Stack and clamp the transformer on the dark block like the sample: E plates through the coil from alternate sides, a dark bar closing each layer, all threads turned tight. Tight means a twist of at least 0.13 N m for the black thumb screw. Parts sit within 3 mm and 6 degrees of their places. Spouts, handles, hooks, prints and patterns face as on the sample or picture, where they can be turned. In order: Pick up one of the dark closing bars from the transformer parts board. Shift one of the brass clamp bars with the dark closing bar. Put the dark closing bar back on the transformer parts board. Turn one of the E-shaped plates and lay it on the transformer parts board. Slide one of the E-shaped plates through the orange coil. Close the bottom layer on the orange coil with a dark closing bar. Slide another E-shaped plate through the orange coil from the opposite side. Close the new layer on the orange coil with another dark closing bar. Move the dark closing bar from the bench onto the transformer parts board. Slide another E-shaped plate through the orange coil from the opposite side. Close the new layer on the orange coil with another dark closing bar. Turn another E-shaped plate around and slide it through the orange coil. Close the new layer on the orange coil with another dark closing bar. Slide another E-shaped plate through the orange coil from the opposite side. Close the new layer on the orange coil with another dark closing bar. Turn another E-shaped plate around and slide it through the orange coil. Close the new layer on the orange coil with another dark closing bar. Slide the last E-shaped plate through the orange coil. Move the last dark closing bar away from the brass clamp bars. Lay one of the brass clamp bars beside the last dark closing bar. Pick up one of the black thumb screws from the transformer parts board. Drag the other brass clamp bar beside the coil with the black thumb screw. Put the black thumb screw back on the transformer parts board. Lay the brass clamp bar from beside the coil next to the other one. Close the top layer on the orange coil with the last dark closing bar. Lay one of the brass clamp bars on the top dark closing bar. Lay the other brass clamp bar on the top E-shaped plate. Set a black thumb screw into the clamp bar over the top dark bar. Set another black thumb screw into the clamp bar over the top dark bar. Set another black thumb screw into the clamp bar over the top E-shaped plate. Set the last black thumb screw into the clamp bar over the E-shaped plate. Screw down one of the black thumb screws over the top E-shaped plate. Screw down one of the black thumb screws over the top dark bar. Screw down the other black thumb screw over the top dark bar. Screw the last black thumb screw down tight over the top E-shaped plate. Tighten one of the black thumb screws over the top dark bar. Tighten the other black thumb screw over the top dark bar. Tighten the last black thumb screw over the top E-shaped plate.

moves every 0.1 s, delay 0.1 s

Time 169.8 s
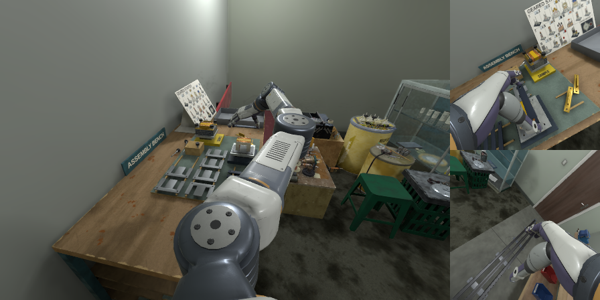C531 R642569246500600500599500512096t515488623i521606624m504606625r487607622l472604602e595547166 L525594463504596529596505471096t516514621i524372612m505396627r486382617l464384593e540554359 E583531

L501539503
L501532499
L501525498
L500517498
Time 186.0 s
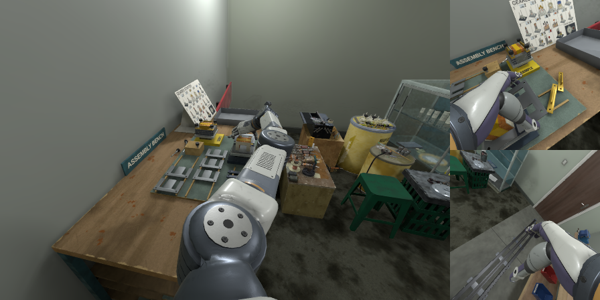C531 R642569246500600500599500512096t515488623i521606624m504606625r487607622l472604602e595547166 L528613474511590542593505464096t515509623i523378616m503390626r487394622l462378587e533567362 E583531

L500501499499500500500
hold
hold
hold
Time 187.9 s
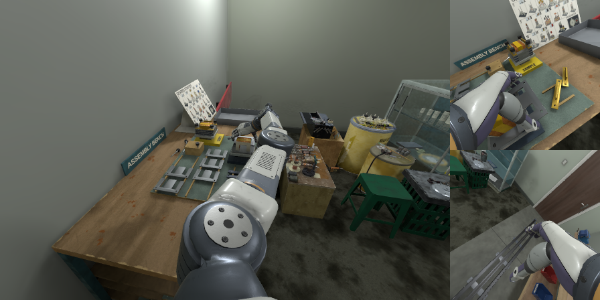C531 R642569246500600500599500512096t515488623i521606624m504606625r487607622l472604602e595547166 L528615470508593535593505464096t515509623i523378616m503390626r487394622l462378587e533567362 E583531

L497503485489500502500
L497502484492500502500
L496501484496500501500e527498485
L497500485e529496483
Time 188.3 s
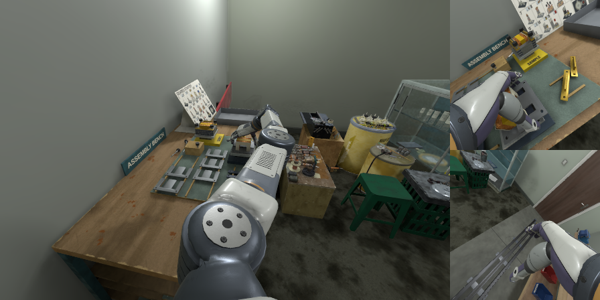C531 R642569246500600500599500512096t515488623i521606624m504606625r487607622l472604602e595547166 L526617464506597523593503463096t516510623i523378616m503391626r487394622l462378587e535566361 E583531

L498500487e521498488
L498500492
L499501497
L500501499
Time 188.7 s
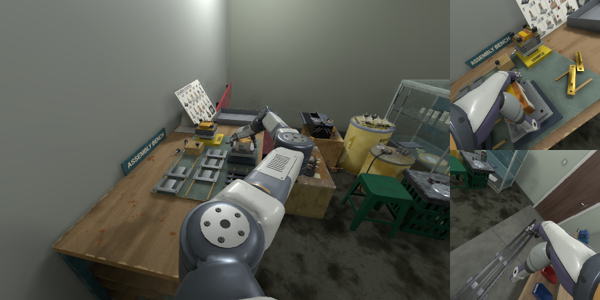C531 R642569246500600500599500512096t515488623i521606624m504606625r487607622l472604602e595547166 L525617459506597522593503463096t516509623i523378616m503391626r487394622l462378587e544565356 E583531

hold
hold
L500499500500499500500
hold
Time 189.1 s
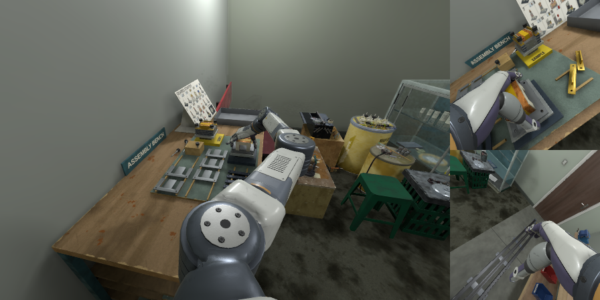C531 R642569246500600500599500512096t515488623i521606624m504606625r487607622l472604602e595547166 L525617459505597522593503463096t516509623i523378616m503390626r487394622l462378587e545566355 E583531

hold
hold
hold
Lt501500500i501497498m500493498r499493498l500498498
Lt501500500r498493498
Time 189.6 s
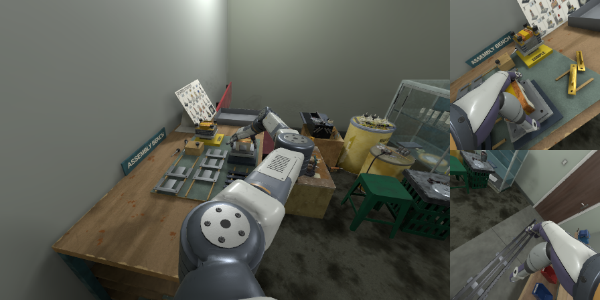C531 R642569246500600500599500512096t515488623i521606624m504606625r487607622l472604602e595547166 L525618459505597522593503464096t516509623i523378616m503390626r487394622l462378587e544566356 E583531

Lt500501500m500493498r498493498
L500500500t499500500i500497498m500495498r499493497l499499498
Lm500497499l499499498
Lt500499500m500498500r501497498
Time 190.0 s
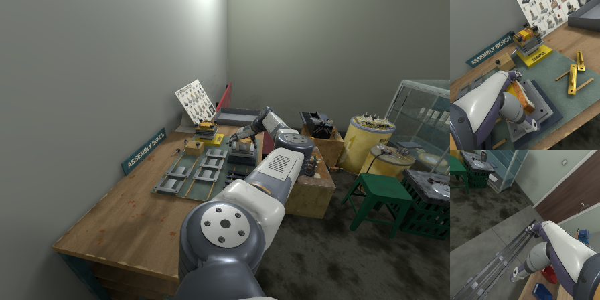C531 R642569246500600500599500512096t515488623i521606624m504606625r487607622l472604602e595547166 L525617459505597522593503464096t516510623i524376615m503382623r485384619l462376585e544566356 E583531

Li500497498l500501500
Ll500501501
hold
Li500498499l500501501
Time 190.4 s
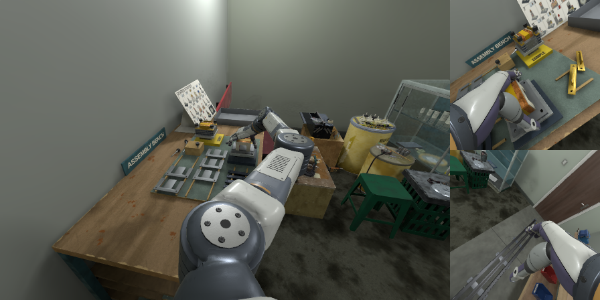C531 R642569246500600500599500512096t515488623i521606624m504606625r487607622l472604602e595547166 L525617459505597522593503464096t516510622i524373613m503380623r486382617l461377585e544566356 E583531

Ll500500501
hold
Li500498499
Ll500499498
hold
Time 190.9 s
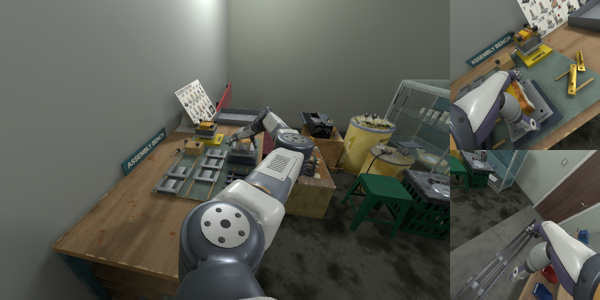C531 R642569246500600500599500512096t515488623i521606624m504606625r487607622l472604602e595547166 L525617459505597522593503464096t516510622i523373613m503380623r486382617l461377585e544566356 E583531

Li500501501
Ll500501501
hold
hold
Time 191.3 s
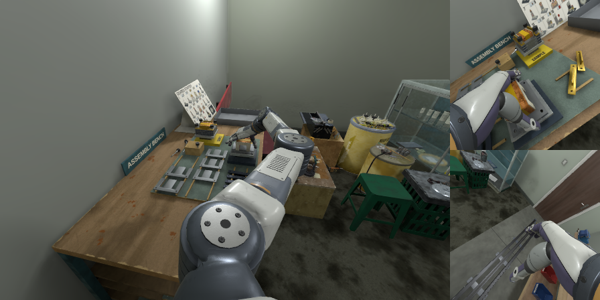C531 R642569246500600500599500512096t515488623i521606624m504606625r487607622l472604602e595547166 L525617459505597522593503464096t516510622i524373613m503380623r486382617l461376584e544566356 E583531

L502496500i500499499
L503491500
L501485499
L498480498501499499500
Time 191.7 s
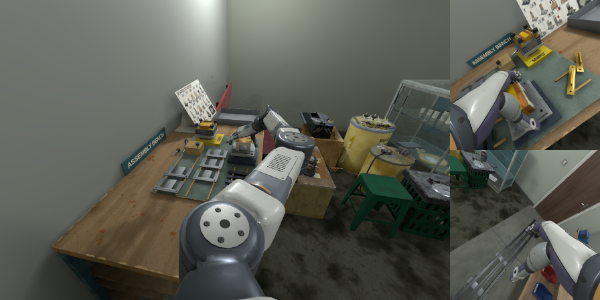C531 R642569246500600500599500512096t515488623i521606624m504606625r487607622l472604602e595547166 L526615459505597522593503464096t516509622i523375614m503381623r486382617l461377585e544565356 E583531

L494474496
L488473493501498499500
L478480488501498499500e514484490
L468490482501498499500e516486487
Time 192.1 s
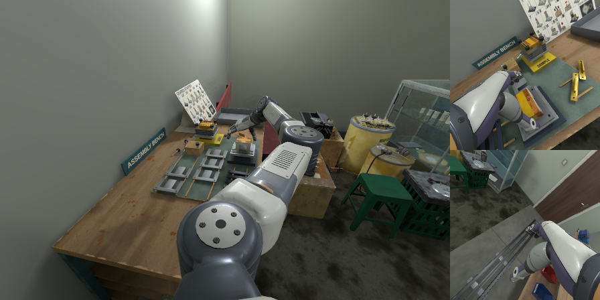C531 R642569246500600500599500512096t515488623i521606624m504606625r487607622l472604602e595547166 L522605457506597523594502466096t516509623i523375614m503381623r486382617l461377585e548560354 E583531

L463497479501498499500e515489487
L463501479501498499500e510492492
L470510483501498499500m501499500e506496495
L479519488e503504498
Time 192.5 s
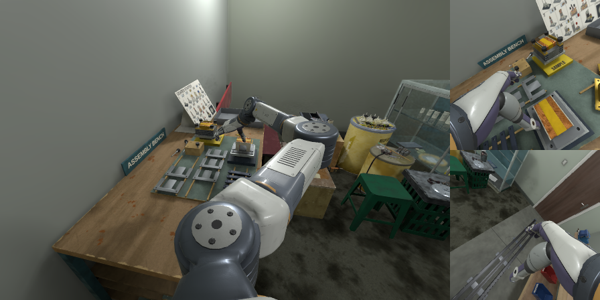C531 R642569246500600500599500512096t515488623i521606624m504606625r487607622l472604602e595547166 L508604449508597525595501468096t516509623i523375614m503380623r486382617l461377585e553555350 E583531

L487525493501499499500e501510500
L492525497e500510501
L496521498500499500500
L498517499500499500500
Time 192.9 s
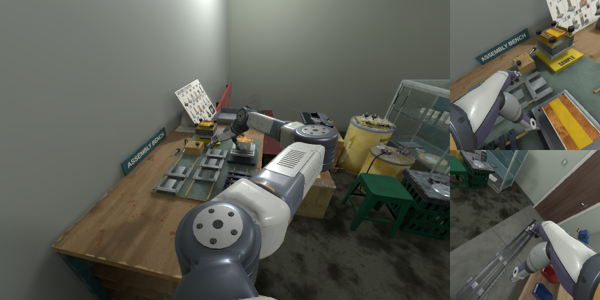C531 R642568246500600500599500512096t515488623i521606624m504606625r487607622l472604602e595546166 L503613446509596526595500469096t516509623i523375614m504379623r486382617l461377585e554557349 E583531

L499513499
L500509500
L500504502
L501501503
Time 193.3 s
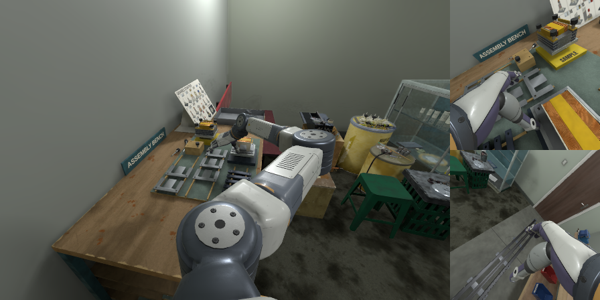C531 R642568246500600500599500512096t515488623i521606624m504606625r487607622l472604602e595546166 L502618446508596526595500470096t516509623i523375614m504379623r486382617l461377585e554560349 E583531

L501500503
hold
hold
hold
L500496499
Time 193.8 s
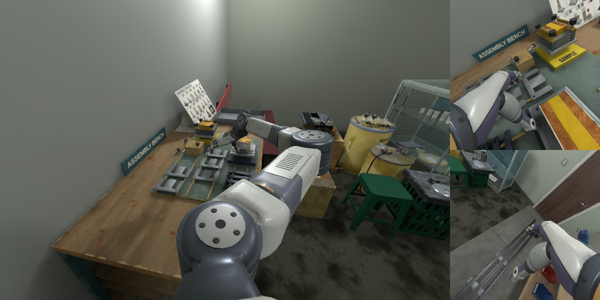C531 R642568246500600500599500512096t515488623i521606624m504606625r487607622l472604602e595546167 L502618447508596526595500470096t515509623i523375614m504379623r486382617l461377585e553561350 E583531

L500492497
L503491492
L507494487499500501500
L513501481499501502500
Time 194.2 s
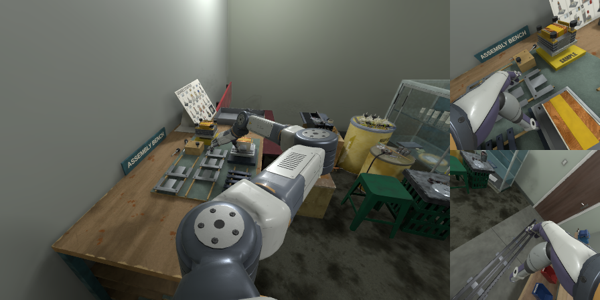C531 R642568246500600500599500512096t515488623i521606624m504606625r487607622l472604602e595546166 L503615445508596526595500470096t516509623i523374614m504379623r486382617l461377585e554559348 E583531

L517507476498502502500e520498480
L519511471498502502500e522498476
L520512467498502502500
L520513467498502502500
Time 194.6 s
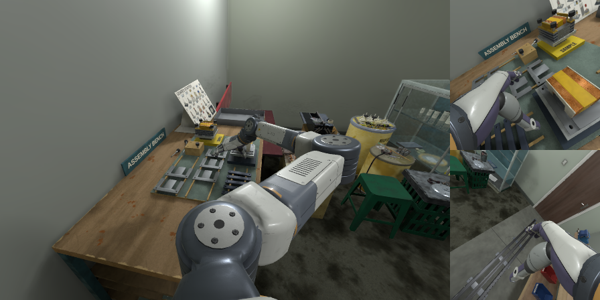C531 R642569246500600500599500512096t515488623i521606624m504606625r487607622l472604602e595547166 L510619434506597524595502468096t516509622i523374614m504379623r486382617l461377585e562559340 E583531

L519512470498502502500
L517511475498501501500
L513510480498501501500
L508509488e506500490
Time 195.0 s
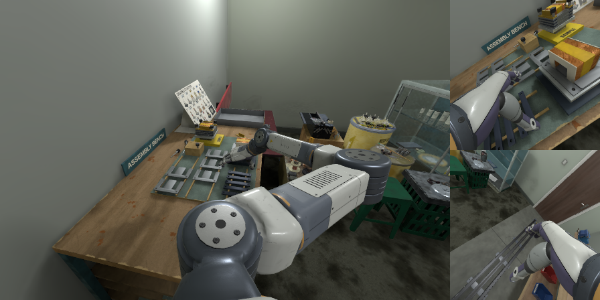C531 R642569246500600500599500512096t515488623i521606624m504606625r487607622l472604602e595547166 L518624422505598522594503465096t516509622i523374614m504379623r486382617l461377585e570562329 E583531

L503508494e502499497
L501506498e501502498
L500503500
hold
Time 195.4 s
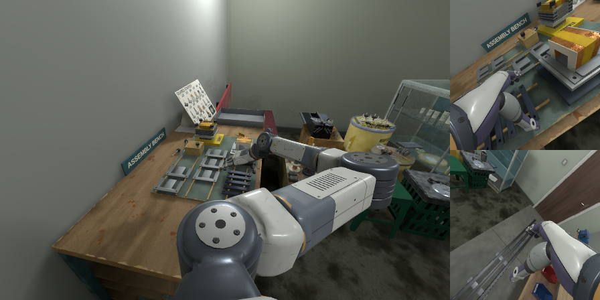C531 R642569246500600500599500512096t515488623i521606624m504606625r487607622l472604602e595547166 L519626419504598521594503465096t516509622i523374614m504379623r486382617l461377585e572562326 E583531

L500501500
Li500497498
L500500500
L500500500i500498499
L500503500
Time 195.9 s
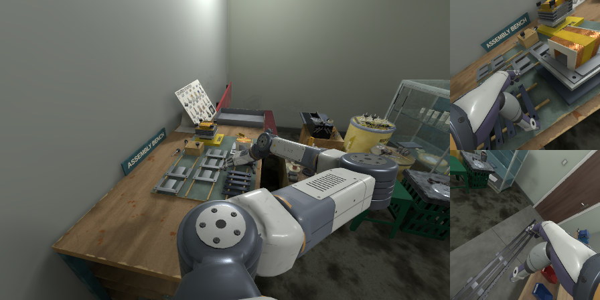C531 R642569246500600500599500512096t515488623i521606624m504606625r487607622l472604602e595547166 L519627419504598521594503465096t516509622i523372612m504379623r486382617l461377585e572562326 E583531

L499507500i500501501
L499509500i500501501
L500509500
L499506501
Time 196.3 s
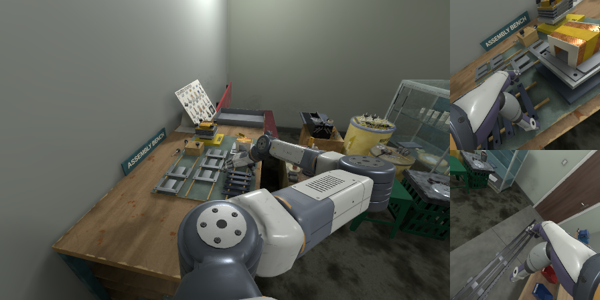C531 R642569246500600500599500512096t515488623i521606624m504606625r487607622l472604602e595547166 L519630419504598521594503465096t516509622i523373613m504379623r486382617l461377585e572564326 E583531

L497503501
hold
hold
L500500500
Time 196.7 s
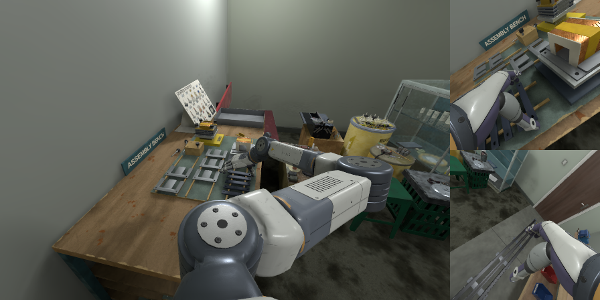C531 R642569246500600500599500512096t515488623i521606624m504606625r487607622l472604602e595547166 L518631420504598521594503465096t516509622i523373613m504379623r486382617l461377585e572565327 E583531

hold
Lm500506502
Lm499509503
Lm499509503
Lm500509502
Lm500509502
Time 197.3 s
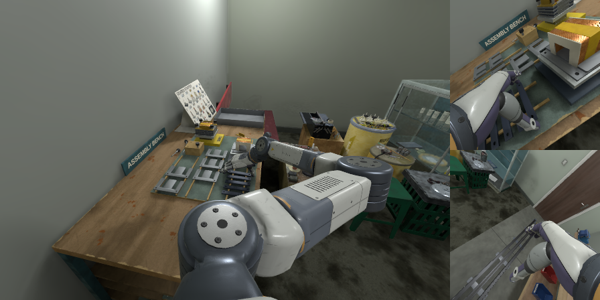C531 R642569246500600500599500512096t515488623i521606624m504606625r487607622l472604602e595547166 L518631420504598521594503465096t516509623i523373613m504387626r486382617l461377585e572565327 E583531

Lm500509502
Lm500509502
Lm500510502
hold
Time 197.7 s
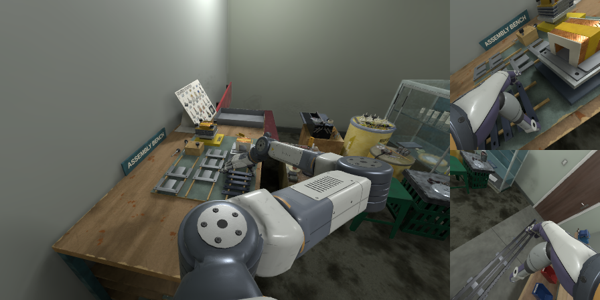C531 R642569246500600500599500512096t515488623i521606624m504606625r487607622l472604602e595547166 L518631420504598521594503465096t516512622i523373613m503393627r486382617l461377585e572565327 E583531

hold
L500494501t499495502m501506501
L501488504500499500500
L502483512
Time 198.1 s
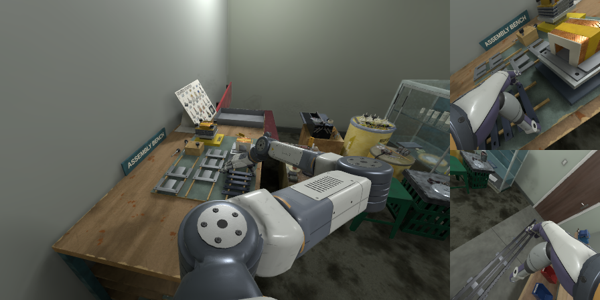C531 R642569246500600500599500512096t515488623i521606624m504606625r487607622l472604602e595547166 L518630420504598521594503465096t516514621i523373613m503395628r486382617l461377585e572565326 E583531

L503481520500498500500e492493515
L504479529
L504478534500498500500
L505478535500498500500
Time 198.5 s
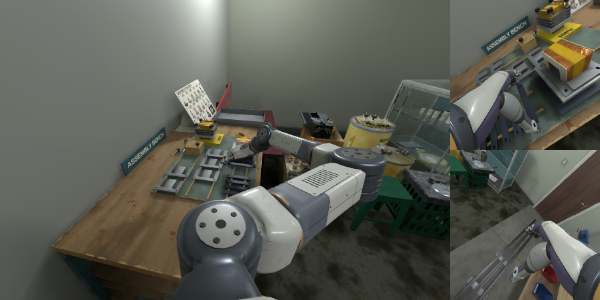C531 R642568246500600500599500512096t515488623i521606624m504606625r487607622l472604602e595546167 L519622427504598521594504467096t515514622i523373613m504395628r486382617l461377585e569562332 E583531

L505480532500498500500
L504484527500498500500
L503488522
L502496515e489497511
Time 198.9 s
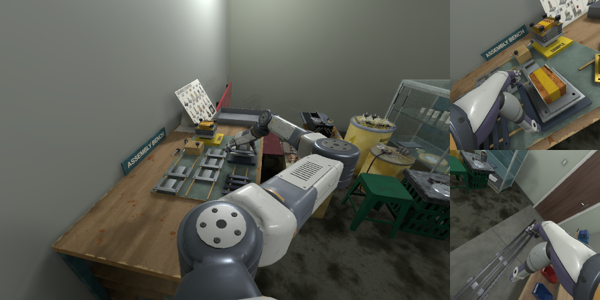C531 R642568246500600500599500512096t515488623i521606624m504606625r487607622l472604602e595546166 L521614441503598520595504470096t515514622i523373613m504395628r486382617l461377585e561562341 E583531

L501504508
L501505503501500499500
L501503501
hold
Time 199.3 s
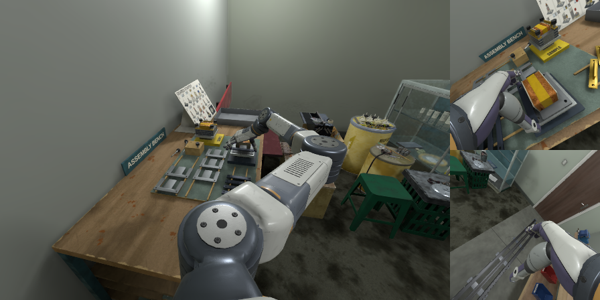C531 R642569246500600500599500512096t515488623i521606624m504606625r487607622l472604602e595547166 L522614445503598521595503471096t515514622i523373613m504395628r486382617l461377585e558562345 E583531

hold
hold
L499503501503499501500
L499506501506499501500
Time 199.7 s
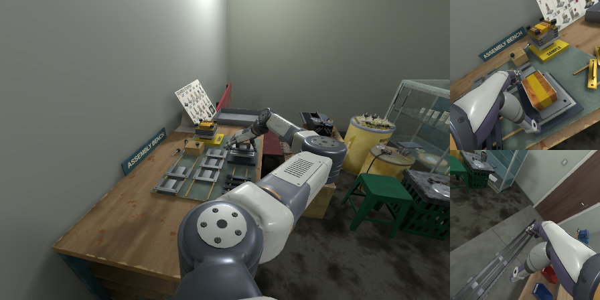C531 R642569246500600500599500512096t515488623i521606624m504606625r487607622l472604602e595547166 L522614445503598521596503471096t515514622i523373613m504395628r486382617l461377585e558563345 E583531

L500508501505499501500
L501506502
hold
L500501502
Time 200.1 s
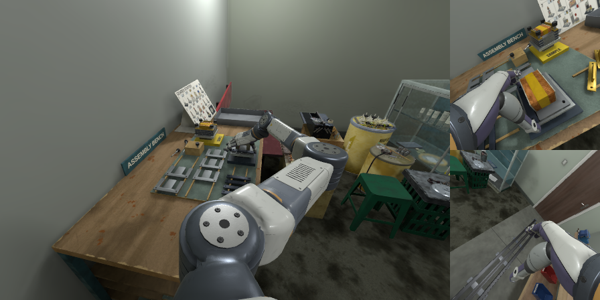C531 R642569246500600500599500512096t515488623i521606624m504606625r487607622l472604602e595547166 L522617446501596527596506472096t515514622i523373613m504395628r486382617l461377585e559566344 E583531

hold
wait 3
L501500500
hold
hold
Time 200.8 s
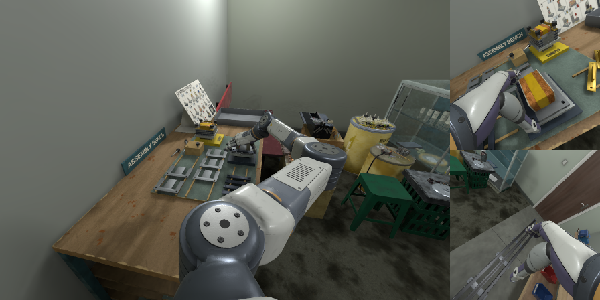C531 R642569246500600500599500512096t515488623i521606624m504606625r487607622l472604602e595547166 L522617447502596527596506472096t515513622i523373613m504395628r486382617l461377585e558567344 E583531

hold
Lt500501500m500491498r501504502
Lt500501500
Lt500501500m500491498
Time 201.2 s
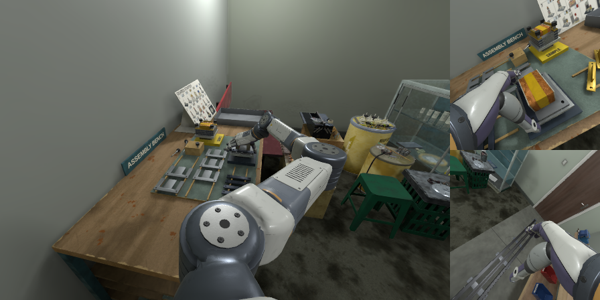C531 R642569246500600500599500512096t515488623i521606624m504606625r487607622l472604602e595547166 L522617447502596527596506472096t515513622i523373613m504391627r487384618l461377585e558567344 E583531

Lt500499500m500494498
Lt500499500m500498499
Lm500500499
hold
hold
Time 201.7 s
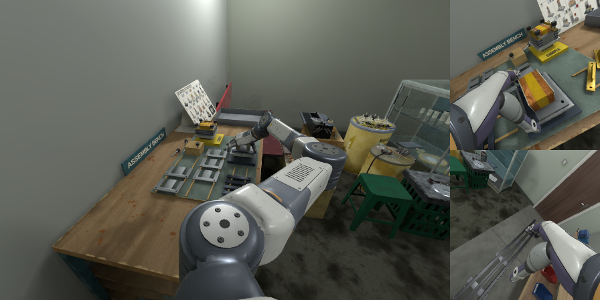C531 R642569246500600500599500512096t515488623i521606624m504606625r487607622l472604602e595547166 L522617447502596527596506472096t515513622i523373613m504385625r487386619l461377585e558567344 E583531

Lm500501500
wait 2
L501500499
L503498499
L503491500
L501482500
L499471500e502482500
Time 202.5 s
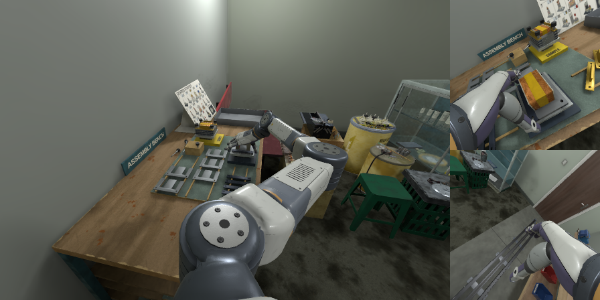C531 R642569246500600500599500512096t515488623i521606624m504606625r487607622l472604602e595547166 L523616446502596527596506472096t515513622i523373613m504385625r487386619l461377585e559566344 E583531

L499465500e502479499
L500475500m500500499e501484500
L500491500e500495500
hold
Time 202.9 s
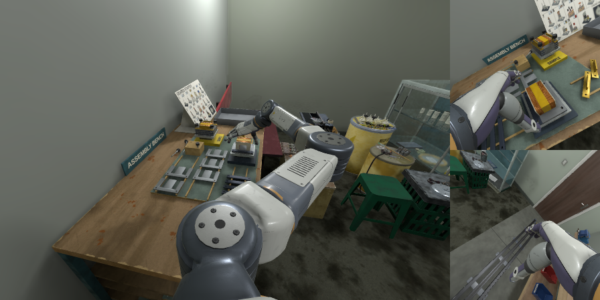C531 R642568246500600500599500512096t515488623i521606624m504606625r487607622l472604602e595547167 L523604447502596527596506472096t515513622i523373613m504385625r487386619l461377585e559559344 E583531

hold
hold
hold
Li500501500m500501500
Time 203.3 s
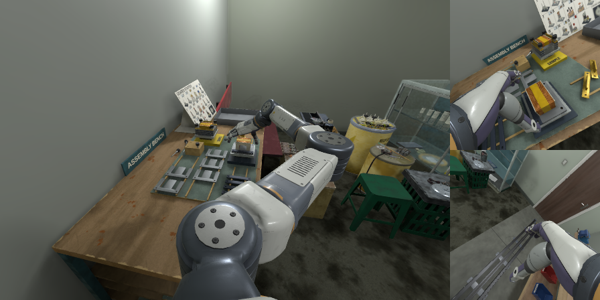C531 R642569246500600500599500512096t515488623i521606624m504606625r487607622l472604602e595547166 L523604447502596527596506472096t515513622i523373613m504385624r487386619l461377585e559559344 E583531

Li497506504m500517501r500508502l501501502
Lt500500501i494513507m500550490r500538500l504518514
Lt500498501i493516508m501564466r502565477l512562515
Lt500499501i495516507m502550451r503561451l516580485
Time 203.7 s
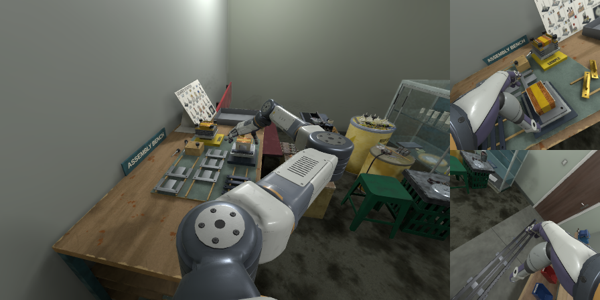C531 R642569246500600500599500512096t515488623i521606624m504606625r487607622l472604602e595547166 L523604447502596527596506472096t515513622i520379617m504407624r487399622l463381590e559559344 E583531

Lr500534449l512561463
Lr501509469l505524460
Lm501501495r501501494l501504481
Lr501500498
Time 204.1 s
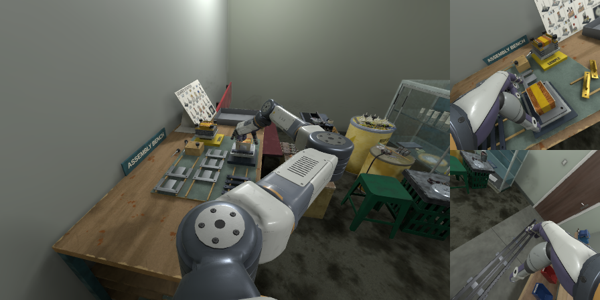C531 R642569246500600500599500512096t515488623i521606624m504606625r487607622l472604602e595547166 L523604447502596527596506472072t515512623i516394623m506456576r489460569l478461567e559559344 E583531

Lm500500499r500500498l501500498
L500499498t500493502i500512502
L499497492t500488501i500518497
L499496483499501500500i500516495
